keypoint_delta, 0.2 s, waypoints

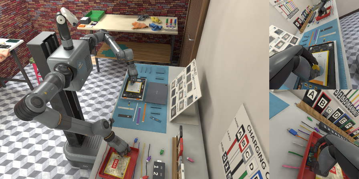R -86 943 534, 0 100 -1, 88 0 -47, 4, tips 17 31 107, 25 61 109, 6 43 72, -13 40 64. L -36 877 1121, -3 100 0, -43 -1 90, 14, tips 17 -29 124, 25 -59 125, 6 -58 125, -14 -43 56. Base. Camera 950, -1 65 76, 100 1 0

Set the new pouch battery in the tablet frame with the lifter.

R502471503497500503505500498t500501500i499500500m500500502r500500502 L498505504510501483499499506t505466486i498524489m500514493r500500500 B500500500
